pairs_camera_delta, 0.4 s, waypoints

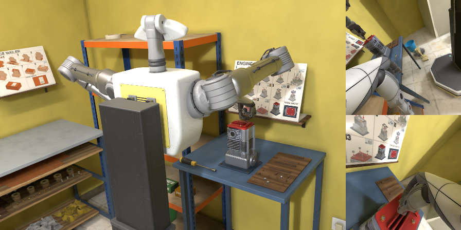R 376 24 1666, 12 94 32, 96 -2 -29, 0, tips 19 44 121, 20 59 122, 7 47 71, -11 45 64. L -135 178 1748, 8 95 31, -93 -4 36, 74, tips 9 10 133, 16 -112 134, 6 -47 81, -11 -43 72. Base. Camera 817, -8 -95 -31

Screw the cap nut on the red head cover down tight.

R: position x=+0 y=+0 z=+0 rotation rx=-0.3 ry=+0.0 rz=-0.1 grip=+8 thumb thumb_x=-2 thumb_y=-11 thumb_z=+1 index index_x=-2 index_y=+10 index_z=+2 middle middle_x=+0 middle_y=+0 middle_z=+7 ring ring_x=+0 ring_y=-2 ring_z=+8 | L: position x=+0 y=+0 z=+0 grip=+1 thumb thumb_x=+0 thumb_y=+0 thumb_z=+0 index index_x=+0 index_y=+0 index_z=+0 middle middle_x=+0 middle_y=+0 middle_z=+0 ring ring_x=+0 ring_y=+0 ring_z=+0 | base forward=+0 left=+0 turn_left=+0.0
